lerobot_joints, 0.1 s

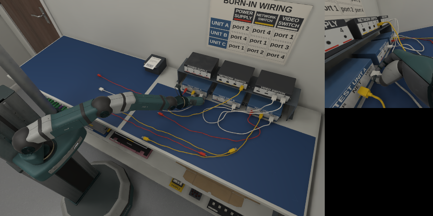R joints -54 79 43 -7 69, 550 723 893, -8 85 -53, 100 9 0, 7, tips 15 31 124, 16 61 125, 7 45 63. Torso joints 632. Base. Camera 834 -38 1819, -38 49 -78, 86 50 -10
{"j1.pos": -53.5, "j2.pos": 78.7, "j3.pos": 43.3, "j4.pos": -7.0, "j5.pos": 69.3, "grip.pos": 7, "thumb_x.pos": 15.0, "thumb_y.pos": 31.2, "thumb_z.pos": 124.1, "index_x.pos": 15.9, "index_y.pos": 60.5, "index_z.pos": 125.4, "middle_x.pos": 6.7, "middle_y.pos": 45.1, "middle_z.pos": 62.9, "t1.pos": 632.0, "forward.pos": 0.0, "left.pos": 0.0, "turn_left.pos": 0.0}

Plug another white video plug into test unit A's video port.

{"j1.pos": -54.0, "j2.pos": 79.4, "j3.pos": 41.9, "j4.pos": -6.4, "j5.pos": 69.3, "grip.pos": 0, "thumb_x.pos": 18.7, "thumb_y.pos": 57.8, "thumb_z.pos": 113.5, "index_x.pos": 20.7, "index_y.pos": 32.3, "index_z.pos": 112.4, "middle_x.pos": 6.7, "middle_y.pos": 45.2, "middle_z.pos": 62.9, "t1.pos": 631.9, "forward.pos": 0.0, "left.pos": 0.0, "turn_left.pos": 0.0}
